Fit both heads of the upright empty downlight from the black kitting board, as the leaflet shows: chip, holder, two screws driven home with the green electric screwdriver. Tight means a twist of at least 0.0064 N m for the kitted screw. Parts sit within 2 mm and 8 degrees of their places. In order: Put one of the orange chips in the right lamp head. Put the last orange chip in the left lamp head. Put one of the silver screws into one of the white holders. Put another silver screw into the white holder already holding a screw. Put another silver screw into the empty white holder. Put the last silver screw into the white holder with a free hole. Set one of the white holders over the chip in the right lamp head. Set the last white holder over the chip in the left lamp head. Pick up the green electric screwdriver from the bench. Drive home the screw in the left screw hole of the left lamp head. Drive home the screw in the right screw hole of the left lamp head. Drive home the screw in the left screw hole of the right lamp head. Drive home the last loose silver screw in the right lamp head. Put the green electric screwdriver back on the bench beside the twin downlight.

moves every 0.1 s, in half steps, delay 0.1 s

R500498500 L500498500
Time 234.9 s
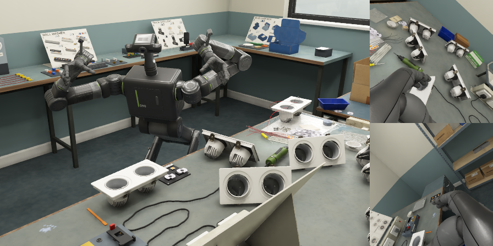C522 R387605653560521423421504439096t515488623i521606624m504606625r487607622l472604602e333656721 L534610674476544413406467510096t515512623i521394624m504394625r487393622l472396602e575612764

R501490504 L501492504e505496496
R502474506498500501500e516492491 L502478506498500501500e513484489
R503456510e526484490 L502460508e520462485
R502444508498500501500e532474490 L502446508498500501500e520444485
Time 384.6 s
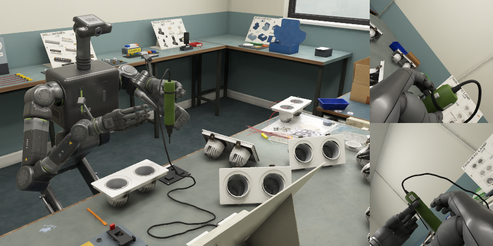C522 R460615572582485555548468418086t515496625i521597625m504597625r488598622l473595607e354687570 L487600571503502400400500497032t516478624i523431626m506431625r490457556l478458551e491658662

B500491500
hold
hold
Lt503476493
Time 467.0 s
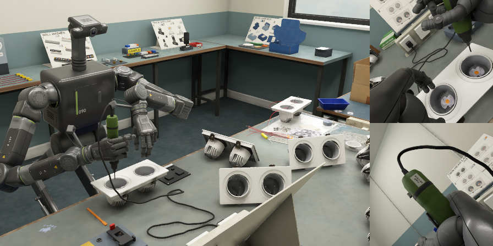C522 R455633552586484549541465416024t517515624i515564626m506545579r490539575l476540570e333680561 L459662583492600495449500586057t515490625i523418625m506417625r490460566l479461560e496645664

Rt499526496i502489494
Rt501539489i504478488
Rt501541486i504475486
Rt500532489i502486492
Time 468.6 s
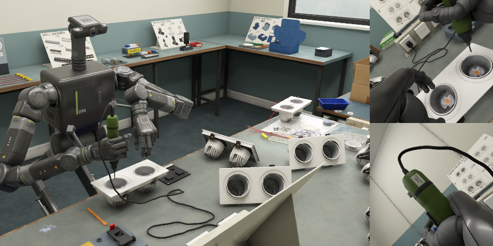C522 R455633552586484549541465416000t520534620i519544617m506545579r490540576l476540570e333680561 L459662583492600495449500586057t515490625i523418625m506417625r490460566l479461560e496645664

hold
hold
hold
hold
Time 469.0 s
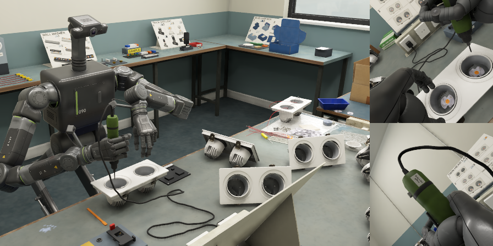C522 R455633552586484549541465416000t520534620i519544617m506545579r490540576l476540570e333680561 L459662583492600495449500586057t515490625i523418625m506417625r490460566l479461560e496645664

hold
hold
hold
hold
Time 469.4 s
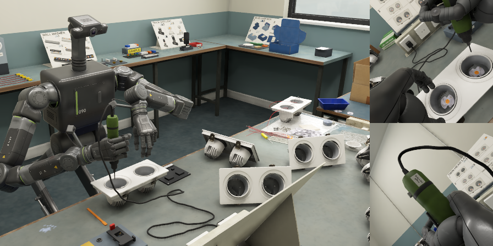C522 R455633552586484549541465416000t520534620i519544617m506545579r490540576l476540570e333680561 L459662583492600495449500586057t515490625i523418625m506417625r490460566l479461560e496645664

hold
R495502506
R491508511
R486520517
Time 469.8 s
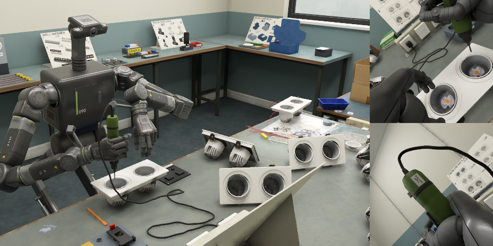C522 R454634552586484549541465416000t520534620i519544617m506545579r490540576l476540570e332681562 L459662583492600495449500586057t515490625i523418625m506417625r490460566l479461560e496645664

R483530520
R483540518
R488544514500500500500
R494540508
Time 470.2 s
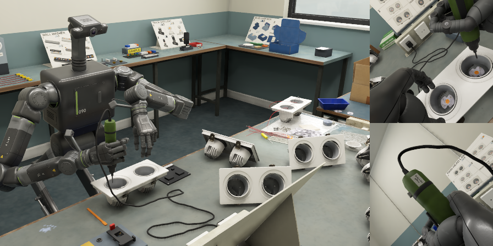C522 R451640555586484549541465416000t520534620i519544617m506545579r490540576l476540570e328682565 L459662583492600495449500586057t515490625i523418625m506417625r490460566l479461560e496645664

R497536505
R499522503
R501514504
R501502504
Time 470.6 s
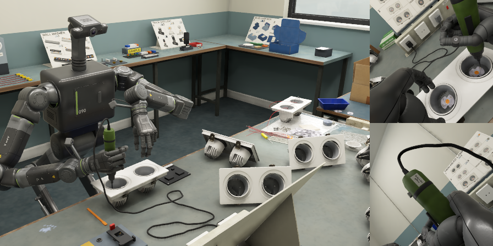C522 R451647555586484549541465416000t520534620i519544617m506545579r490540576l476540570e326681565 L459662583492600495449500586057t515490625i523418625m506417625r490460566l479461560e496645664

hold
Ri501494497
hold
Ri501493496
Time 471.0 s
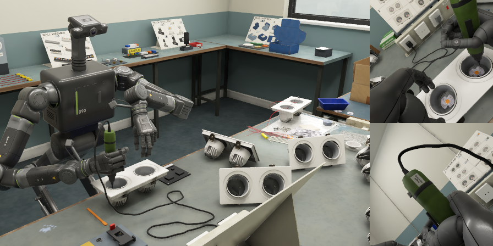C522 R451648555586483549541465416000t520534620i519544617m506545579r490540576l476540570e326681565 L459662583492600495449500586057t515490625i523418625m506417625r490460566l479461560e496645664

hold
Rt500523491
hold
hold
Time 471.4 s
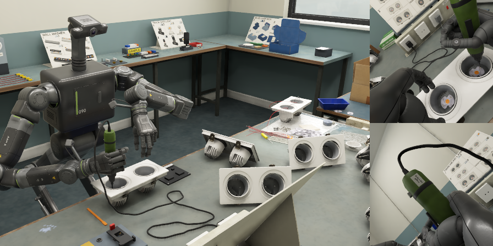C522 R451648555586483549541465416000t520534620i519544617m506545579r490540576l476540570e326681565 L459662583492600495449500586057t515490625i523418625m506417625r490460566l479461560e496645664

hold
hold
hold
hold
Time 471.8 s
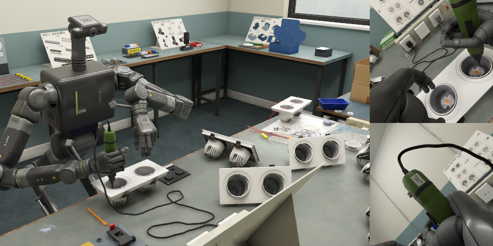C522 R451648555586483549541465416000t520535620i519544618m506545579r490540576l476540570e326681565 L459662583492600495449500586057t515490625i523418625m506417625r490460566l479461560e496645664

hold
hold
R500500500
R499502496
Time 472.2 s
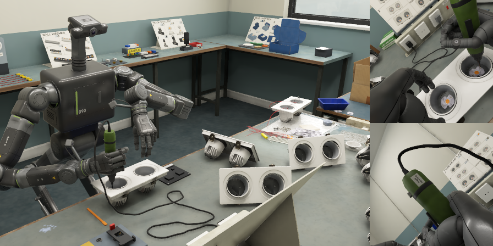C522 R451648555586483549541465416000t520535620i519544618m506545579r490540576l476540570e326681565 L459662583492600495449500586057t515490625i523418625m506417625r490460566l479461560e496645664

R499504496
R499504498e500500500
R501504502
hold
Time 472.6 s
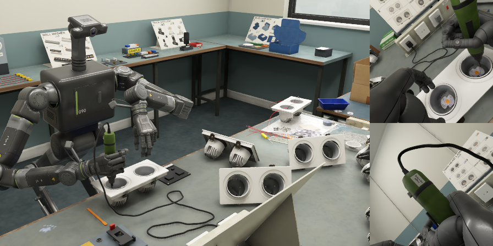C522 R451650554586484549541465416000t520535620i519544618m506545579r490540576l476540570e326681565 L459662583492600495449500586057t515490625i523418625m506417625r490460566l479461560e496645664

R501500504
hold
R501500504
R499500504
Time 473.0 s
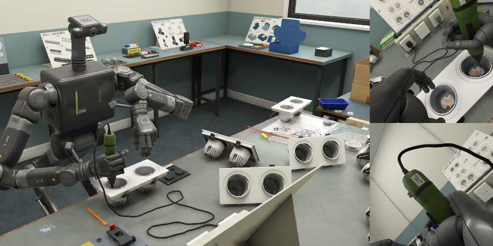C522 R451651554586484549541465416000t520535620i519544618m506545579r490540576l476540570e326681565 L459662583492600495449500586057t515490625i523418625m506417625r490460566l479461560e496645664

R499500504
hold
R501500502
hold
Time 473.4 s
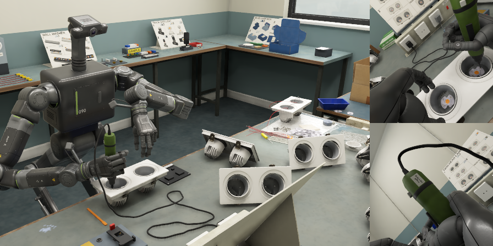C522 R451651555586484549541465416000t520535620i519544618m506545579r490540576l476540570e326681565 L459662583492600495449500586057t515490625i523418625m506417625r490460566l479461560e496645664

hold
hold
hold
R501502502
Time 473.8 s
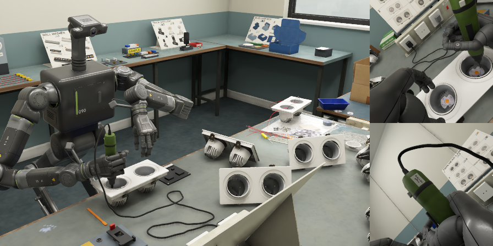C522 R451651554586484549541465416000t520535620i519544618m506545579r490540576l476540570e326681565 L459662583492600495449500586057t515490625i523418625m506417625r490460566l479461560e496645664

Rt500523491
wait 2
R498498501t500512496i501496498m500499497r500500496l502499495
R498494501t499500500i500499500m500499500r500499500l500499500
R498484501t500499500i500501500r500500499
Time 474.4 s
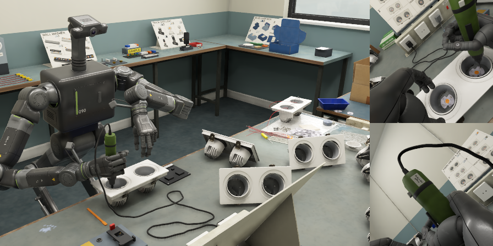C522 R451651554586485549542465416000t521533620i519544618m505545580r490540576l476540571e326681565 L459662583492600495449500586057t515490625i523418625m506417625r490460566l479461560e496645664

R499474503t499500500i499502500r500500499l500500499
R499462504t499502500i500503501m500500498
R499460504t498502500i499505501l501500498
R499458504t496494503i498520506m500499497r501498495l502499493
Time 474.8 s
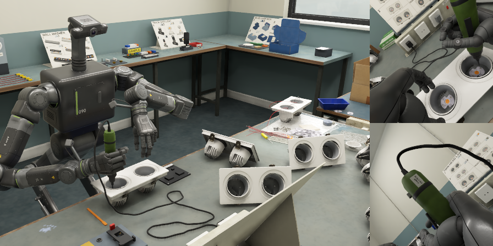C522 R451647554586484549541465416004t521527620i519547618m505545581r490540577l476540571e326681565 L459662583492600495449500586057t515490625i523418625m506417625r490460566l479461560e496645664

R499460504t494486504i497534507m501497495r501500491l503499490
R501460502t492479503i497533505m501498494l504499488
R501460502t492477500i499525502m501497493r500501487l504500487
R501460502t492482498i499515500m501499494r500502487l504500486
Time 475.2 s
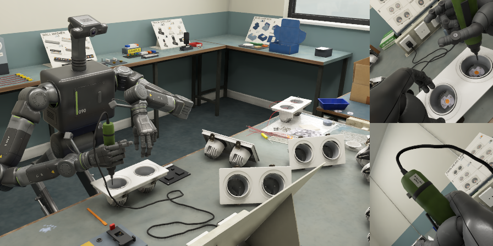C522 R451640554586484549541465416042t518506624i515581625m506544579r490539576l476540570e328682565 L459662583492600495449500586057t515490625i523418625m506417625r490460566l479461560e496645664

R499462504t493490498m501499493r500502486l504500487
R499468504t493498499i500504500r500502485l505501486
R499476504t493502500m500499492r500503484
R501486502t493504501r500503483l505501485
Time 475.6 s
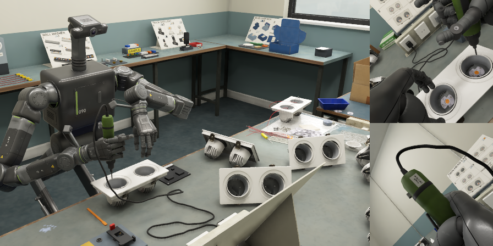C522 R451634554586484549541465416062t515492623i515593625m506544579r490539575l476539569e330682564 L459662583492600495449500586057t515490625i523418625m506417625r490460566l479461560e496645664

Rt495505501m500499491r500504483l504503483
Rt496506501r499504482l505501482
Rt497507501m501499490r499505483l505502480
Rt497507501r499504482l505502481
R506494505t497507501m501499489l505501480 L501494504498498501500
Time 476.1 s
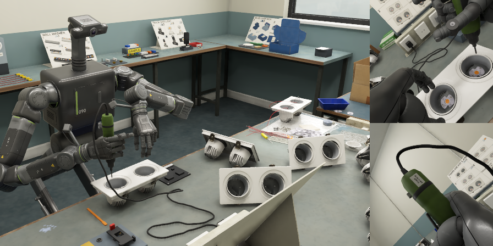C522 R451633554586483549541465416058t514495624i515593626m506544578r490539575l476539569e330682564 L459662583492600495449500586057t515490625i523418625m506417625r490460566l479461560e496645664

R515488508t497508501l505501479 L503488503495496504500
R536478516499502503500m500499488r500504481l505502480 L510478505487494506500
R557468522t497508502l505501481 L515468508480488510500
R578460528499504503500t496508502l505502480 L520458510475484514500
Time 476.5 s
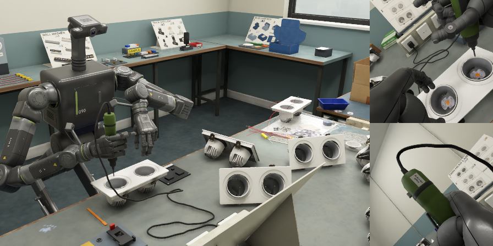C522 R454632555586484549541465416056t515497624i515593626m506544578r490539575l476539569e335684565 L459660583490599492447502585057t515490625i523418625m506417625r490460566l479461560e496645665

R590454532t496509502m500499488r500503480 L523454512472482517500
R594452533498504501500t496511502m500499487r500504480l506501481 L523452512469482516500
R597452534498506501500t497513502r500503480l505502480 L522450510468480517500
R594452533499506503500t497514501r500503479 L519450508468480517500
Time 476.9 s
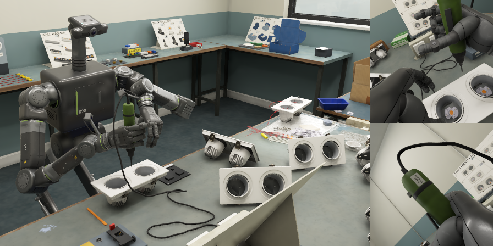C522 R473623561587483547539464415058t515495624i515593626m506544578r490538575l476539569e365689572 L464651584481593470435512575057t515490625i523418625m506417625r490460566l479461560e498649673

R594452533t497514501m501500486l505500480 L519452508468482519500
R592452532499504503500t496513501l505501481 L520452510470482518500
R587456531499506503500t496511501r500503478l504502481e599466536 L519452508470480518500
R571462526e577468524 L519452508469480516500
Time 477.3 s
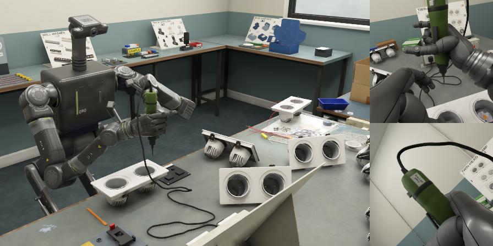C522 R492614567588484544537464414053t516500624i515593626m506543577r490538575l477539569e387684580 L468641585476582448425518563057t515490625i523418625m506417625r490460566l479461560e498652679

R547472516m501501485l504501481e548472506 L517452507468480517500e498514520
R523484507t495510501l504502481e524482497 L517452507468480517500
R508490504l503502481e509490495 L516450505468480517500
Rl503500482e503496497 L516454505469482516500
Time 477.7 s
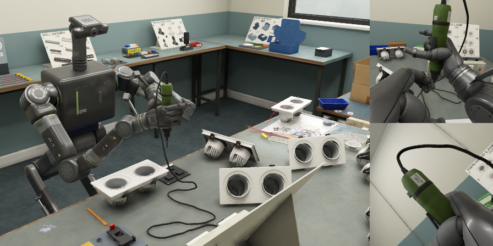C522 R501610569589484543536465414052t516501624i515593626m506543577r490538574l476539569e393681581 L472632585476568431416520550057t515490625i523418625m506417625r490460566l479461560e498654682

R498496501t495509502l503501481 L516454505469482516500
Rl502502481 L517454507470482518500
Rl502500482 L516452505470480518500
Rt495512501l502501482 L516452505468480517500
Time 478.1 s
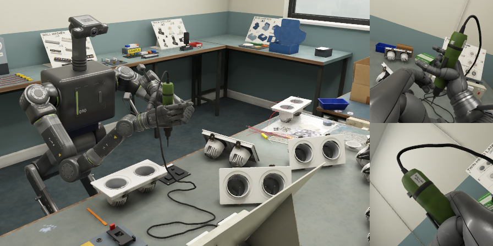C522 R501610570589484543535465413055t515498624i515593626m506543577r490538574l476539569e394680581 L476623586478549416408519535057t515490625i523418625m506417625r490460566l479461560e496658682

Rm501501484l502500482 L514454504468480517500
Rt495513501 L514454506469480516500
R496496501t495512501 L514454504469480516500
Rm501501484 L516452503469480516500e485512471
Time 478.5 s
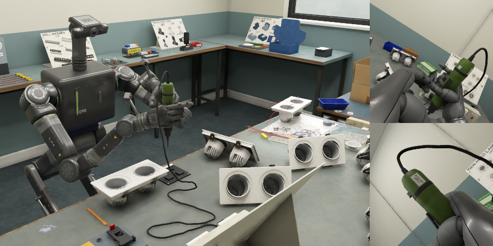C522 R501610570589484543535465413053t515500624i515593626m506543577r490538574l476538569e394680581 L480613586486528405403513518057t515490625i523418625m506417625r490460566l479461560e493662678

L515456501469482516500e484510469
L513458496471484515500e483508466
Rm501500484 L510466486477486514500
L506474473484488509500
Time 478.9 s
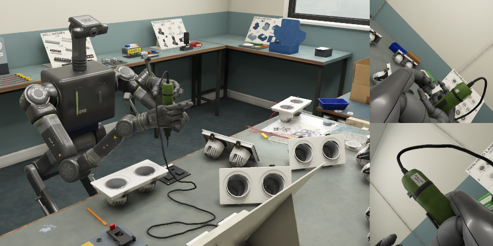C522 R501610570589484543535465413053t515501624i515593626m506543577r490537574l476538569e394681581 L484604586496508400400504504057t515490625i523418625m506417625r490460566l479461560e490664672

L502484460491494505500
L499492458
L498496467
Rt494510502 L496498482
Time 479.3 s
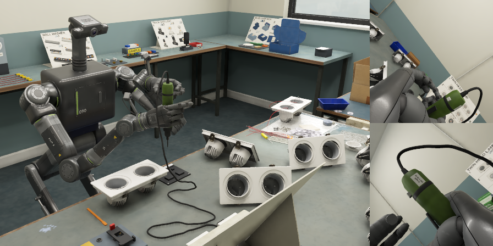C522 R501610569589484543535465413053t515501624i515593626m506543577r490537574l476538569e394681581 L486601579501500400400500499057t515490625i523418625m506417625r490460566l479461560e487664665

hold
L498498501
hold
Rt496514502
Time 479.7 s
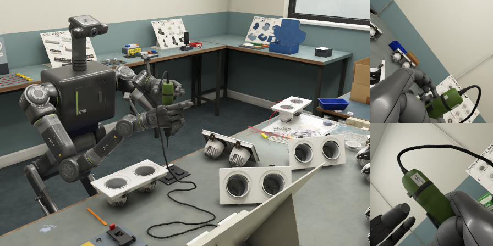C522 R501610570589484543535465413057t515496624i515593626m506543578r490537574l476538569e394681581 L485601577501500400400500499057t515490625i523418625m506417625r490460566l479461560e486664663

Rt496515501
Rt497516501
Rt497516501
hold
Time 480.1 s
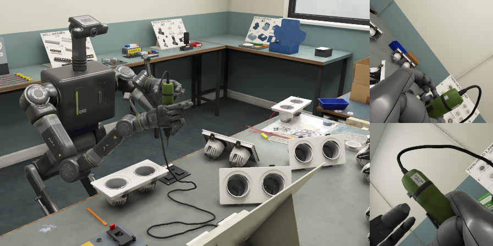C522 R501610570589484543535465413052t515501624i515593626m506543577r490537574l476538569e394681581 L486601577501500400400500499057t515490625i523418625m506417625r490460566l479461560e486664663

hold
Rt497510501
L497498499
L498496494500498500500
